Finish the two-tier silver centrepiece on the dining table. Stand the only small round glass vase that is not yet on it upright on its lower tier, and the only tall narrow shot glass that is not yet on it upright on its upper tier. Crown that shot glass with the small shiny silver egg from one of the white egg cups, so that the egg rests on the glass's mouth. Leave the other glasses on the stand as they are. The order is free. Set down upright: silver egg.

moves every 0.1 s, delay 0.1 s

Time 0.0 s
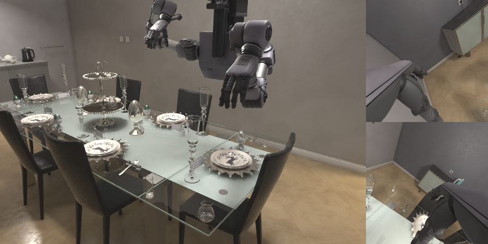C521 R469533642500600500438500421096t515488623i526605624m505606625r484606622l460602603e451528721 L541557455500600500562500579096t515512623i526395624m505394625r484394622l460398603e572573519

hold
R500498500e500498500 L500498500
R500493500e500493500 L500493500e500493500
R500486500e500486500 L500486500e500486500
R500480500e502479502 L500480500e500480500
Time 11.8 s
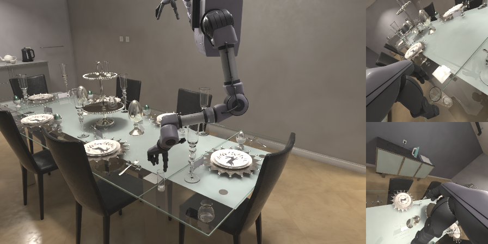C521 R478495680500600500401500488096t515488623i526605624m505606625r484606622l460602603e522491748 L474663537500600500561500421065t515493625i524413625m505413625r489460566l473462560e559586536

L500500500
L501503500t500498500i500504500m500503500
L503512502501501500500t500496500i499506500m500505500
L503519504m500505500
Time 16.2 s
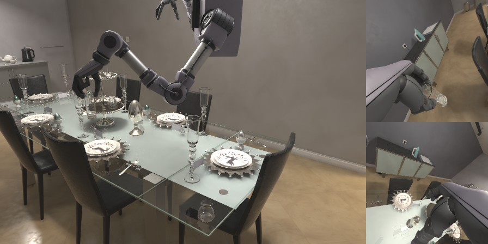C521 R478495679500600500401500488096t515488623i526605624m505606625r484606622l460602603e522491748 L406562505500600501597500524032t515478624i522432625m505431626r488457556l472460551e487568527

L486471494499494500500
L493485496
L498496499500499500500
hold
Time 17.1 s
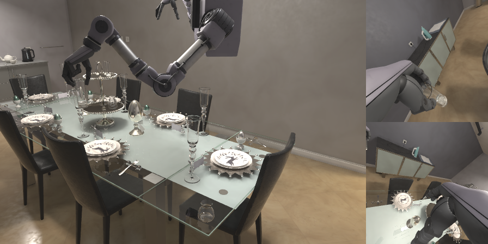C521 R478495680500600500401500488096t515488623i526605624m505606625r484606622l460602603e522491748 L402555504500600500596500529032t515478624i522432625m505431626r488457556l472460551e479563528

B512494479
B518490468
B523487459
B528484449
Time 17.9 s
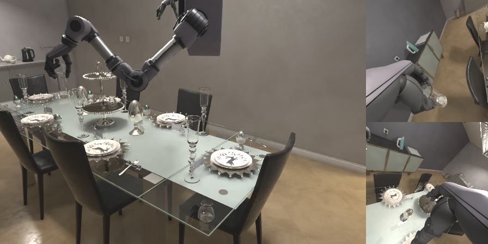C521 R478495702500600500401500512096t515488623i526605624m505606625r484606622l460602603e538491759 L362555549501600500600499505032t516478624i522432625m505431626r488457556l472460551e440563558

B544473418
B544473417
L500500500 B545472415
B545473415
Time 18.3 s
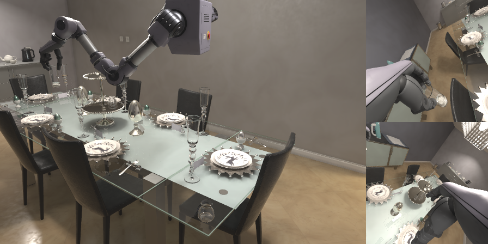C521 R482495724500600500406500535096t515488623i526605624m505606625r484606622l460602603e555491765 L334555602501600500598499482032t516478624i522432625m505431626r488457556l472460551e411562594

B545473416
B544473418
Lt500488498 B544473419
B541476425
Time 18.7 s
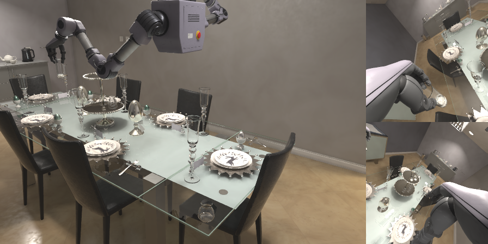C521 R491496742500600500416500554096t515488623i526605624m505606625r484606622l460602603e568491767 L321555654501600500592499462032t516478624i522432625m505431626r488457556l472460551e396562624

B537479431
B533480437
B530482444
B526485453
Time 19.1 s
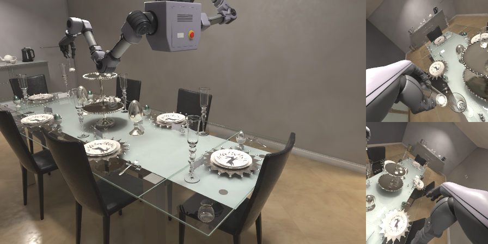C521 R504495759500600500430500571096t515488623i526605624m505606625r484606622l460602603e586491766 L319555711500600499581499442032t516478625i522432625m505431626r488457556l472460551e385562669

B521489463
B515492472
B510495482
B504498492
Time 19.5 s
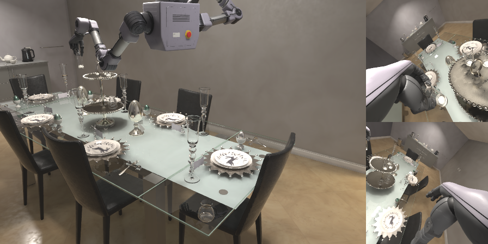C521 R511495765500600500437500578096t515488623i526605624m505606625r484606622l460602603e592491765 L321555735500600500576499435032t516478625i522432625m505431626r488457556l472460551e383562683

hold
hold
hold
hold
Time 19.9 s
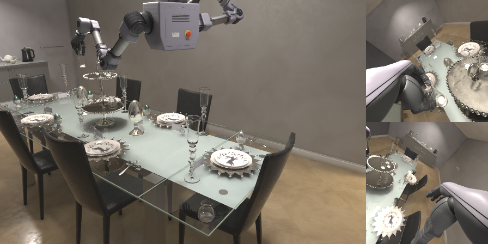C521 R512495766500600500438500578096t515488623i526605624m505606625r484606622l460602603e593491764 L322555738500600500575500434032t516478625i522432625m505431626r488457556l472460551e383563685

L505496512500499500500
L511494525500498500500
L521497536500497500500
L527506536500496501500
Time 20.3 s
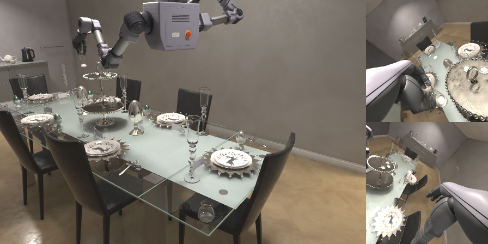C521 R512495766500600500438500578096t515488623i526605624m505606625r484606622l460602603e593491764 L325553745501600500576500435032t515478625i522432625m505431626r488457556l472460551e389561695

L526520530500496501500
L518533519
L509538509500499500500
L503535503
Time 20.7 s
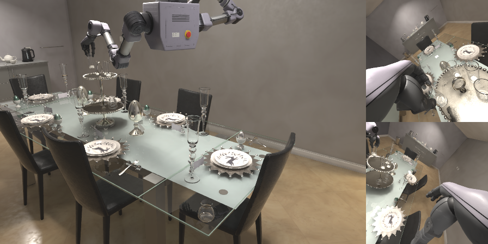C521 R512495766500600500438500578096t515488623i526605624m505606625r484606622l460602603e593491764 L334563756500600500579500438032t516478625i522432625m505431626r488457556l472460551e402565699

L500528500
L500522499
L500515500
L500512500
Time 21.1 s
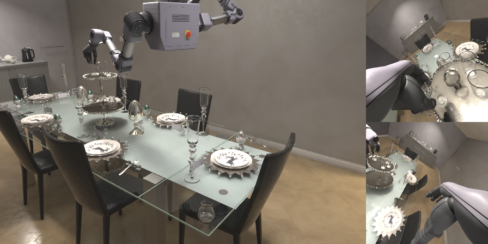C521 R512495766500600500438500578096t515488623i526605624m505606625r484606622l460602603e593491764 L334574756500600500579500438032t515478625i522432625m505431626r488457556l472460551e404569696

L500508500
L500506499
L499503500
hold
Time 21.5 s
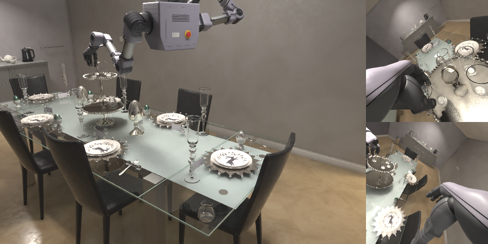C521 R512495766500600500438500578096t515488623i526605624m505606625r484606622l460602603e593491764 L334577756500600500579500438032t515478625i522432625m505431626r488457556l472460551e405570695

L500501500
hold
Lt500491498m500505498
Lt500497500i500502500m500502500
Lt500501500i500499500m500499500
hold
Lt500501500i500499500m500499500
Li500499500m500499500
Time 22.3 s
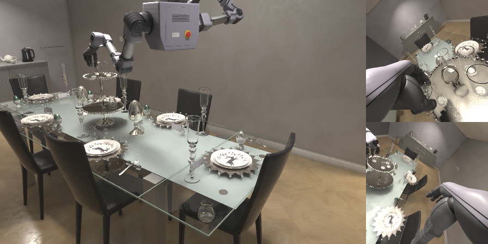C521 R512495766500600500438500578096t515488623i526605624m505606625r484606622l460602603e593491764 L334577756500600500579500438035t515480625i522431626m505430626r488457556l472460551e405570695

Lt500503500i500497500m500497500
Lt500506500i501492500m500492500r500501503l500501502
Lt500504500i501493500m500494500r500501505l500501504
Lt500501500r500501506l500501504
Li500499500r500501506l500501505
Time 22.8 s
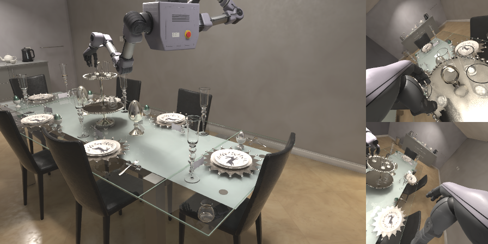C521 R512495766500600500438500578096t515488623i526605624m505606625r484606622l460602603e593491764 L334577756500600500579500438047t515485625i523423626m505423626r488458559l472461553e405570695

Lr500501505l500501504
L500499500i500499500m500499500r500501504l500501504
L500493500t500504500i500496500m500496500
L500486500
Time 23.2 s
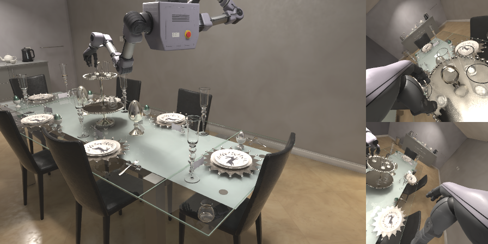C521 R512495766500600500438500578096t515488623i526605624m505606625r484606622l460602603e593491764 L334577756500600500579500438046t515484625i523423626m505423626r489460565l473462558e405570695

L500478500
L500473500
L500464500500500499500
L500459500i500499500m500499500
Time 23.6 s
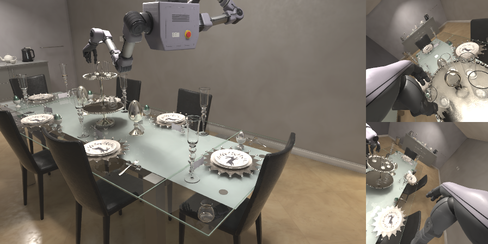C521 R512495766500600500438500578096t515488623i526605624m505606625r484606622l460602603e593491764 L334567756500600500579500438053t515487625i524419626m505419626r489460566l473462559e402565699

L500461499t500504500i500495500m500496500
L500469499t500508500i501492500m500492500
L500482500
hold
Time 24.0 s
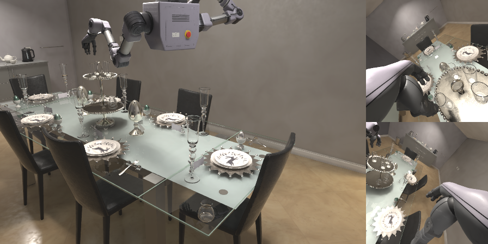C521 R512495766500600500438500578096t515488623i526605624m505606625r484606622l460602603e593491764 L334553755500600500579500438064t515492625i524413626m505414626r489460566l473462559e398559704

hold
hold
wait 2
L500500499
L500501499
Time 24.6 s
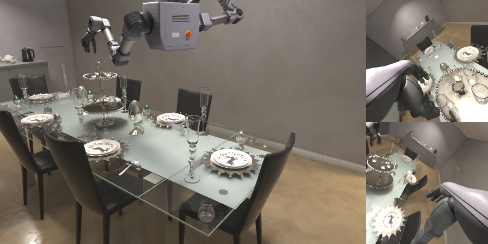C521 R512495766500600500438500578096t515488623i526605624m505606625r484606622l460602603e593491764 L335552756501600500579500438069t515495625i524411626m505411626r489460566l473462559e398559704

hold
hold
hold
B499500499
B497499495
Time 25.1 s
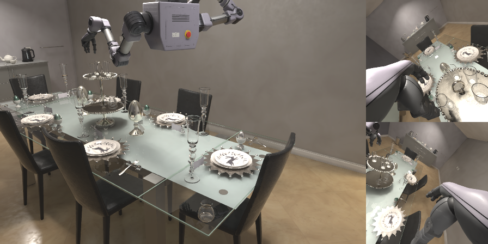C521 R512495766500600500438500579096t515488623i526605624m505606625r484606622l460602603e593491764 L335552755500600500579500438069t515495625i524411626m505411626r489460566l473462559e398559703

B494498488
B491496482
B487495476
B484494469
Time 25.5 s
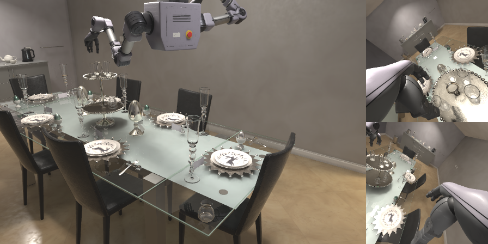C521 R519495763500600500442500581096t515488623i526605624m505606625r484606622l460602603e600491757 L341552760500600500576500435069t515495625i524411626m505411626r489460566l473462559e403559705

B481493462
B478492457
B475491452
B472490446
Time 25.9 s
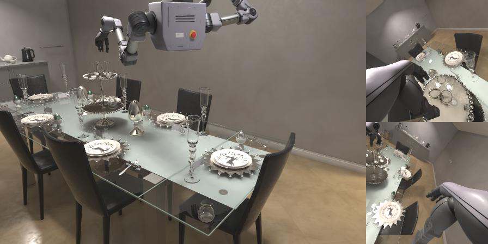C521 R537495753500600500452500588096t515488623i526605624m505606625r484606622l460602603e617491738 L361552772501600500567500426069t515495625i524411626m505411626r489460566l473462559e415559710

B469490441
B467489437
B465488432
B463487428
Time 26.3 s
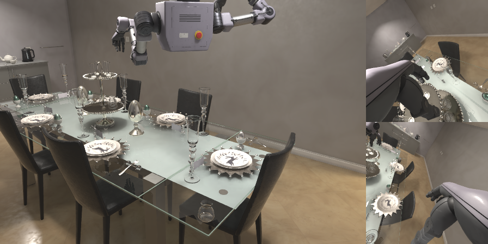C521 R562495734500600500468500595096t515488623i526605624m505606625r484606622l460602603e637491705 L391552784500600500553500415069t515495625i524411626m505411626r489460566l473462559e434559714

B460487423
L500500499 B458487419
B457487416
B456486415
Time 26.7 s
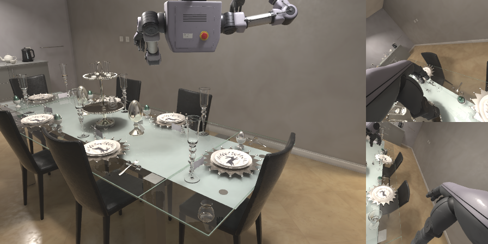C521 R587495704500600500490500600096t515488623i526605624m505606625r484606622l460602603e655491659 L433552792500600500533499406069t515495625i524411626m505411626r489460566l473462559e458559714

B455485413
B454485413
B453486409
B453486409
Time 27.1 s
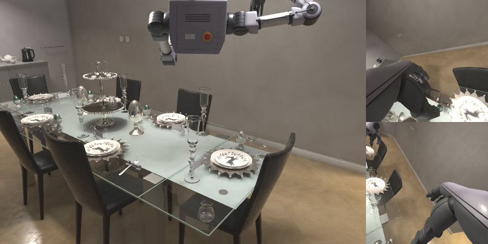C521 R607495665500600500516500599096t515488623i526605624m505606625r484606622l460602603e661491605 L480552789500600499508499400069t515495625i524411626m505411626r489460566l473462559e485559707

B453486410
B453485411
B454485412
B455486413
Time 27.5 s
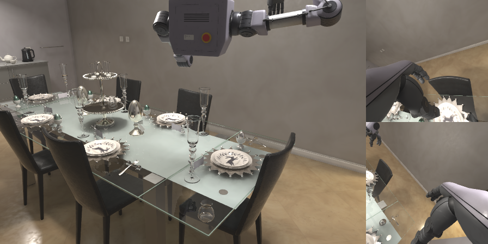C521 R617495622500600500540500592096t515488623i526605624m505606625r484606622l460602603e654491550 L525552774500600499482499402069t515495625i524411626m505411626r489460566l473462559e509559694

B455486412
B456486415
B458486419
B458486420
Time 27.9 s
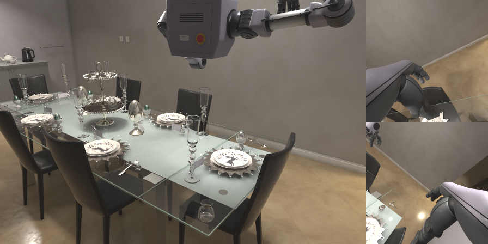C521 R616495580500600500561500579096t515488623i526605624m505606625r484606622l460602603e634491501 L563552750500600500459500409069t515495625i524411626m505411626r489460566l473462559e528559676

B460487424
B463488429
B464489431
B468489437
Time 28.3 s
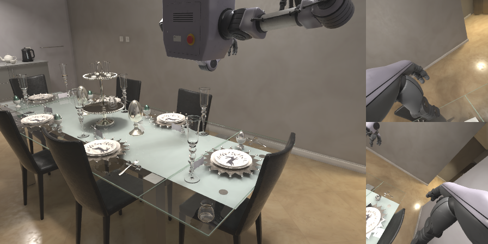C521 R608495549500600500575500566096t515488623i526605624m505606625r484606622l460602603e614491472 L588552725500600499443499418069t515495625i524411626m505411626r489460566l473462559e538559661

B470490441
B473490446
B475491452
B478492457
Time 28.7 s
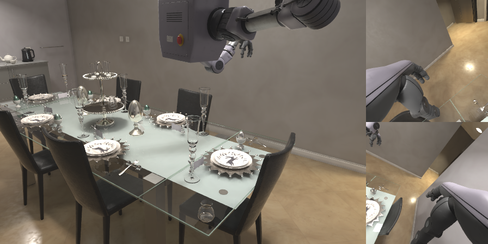C521 R594495520500600500586500551096t515488623i526605624m505606625r484606622l460602603e583491440 L607552698500600500429500430069t515495625i524411626m505411626r489460566l473462559e547559641

B481493464
B485494470
B488495476
B491497482
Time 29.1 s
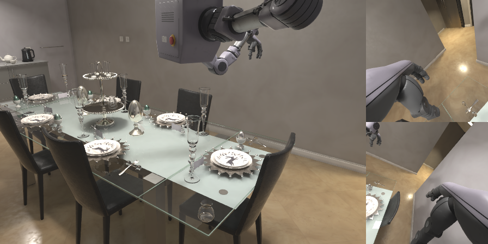C521 R586495507500600500590500543096t515488623i526605624m505606625r484606622l460602603e567491429 L614552682500600500423500436069t515495625i524411626m505411626r489460566l473462559e550559632

B494498488
hold
hold
hold
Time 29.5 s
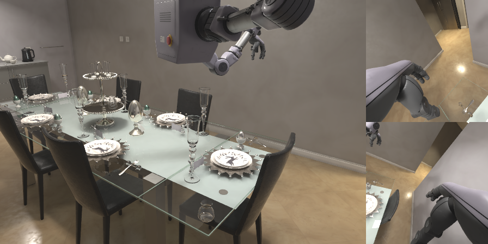C521 R584495504500600500591500542096t515488623i526605624m505606625r484606622l460602603e563491426 L616552679500600500421500438069t515495625i524411626m505411626r489460566l473462559e550559630

hold
hold
L498514498500501500500
L496530497500503500500
L494545494500505500500
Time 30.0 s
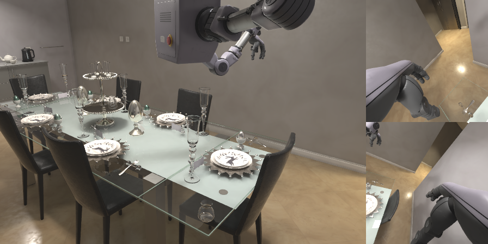C521 R584495505500600500591500542096t515488623i526605624m505606625r484606622l460602603e563491426 L615556679500600499421500439069t515495625i524411626m505411626r489460566l473462559e548562629

L493550494500506500500
L492555492500508500500
L492553492500508500500
L491553491500509500500
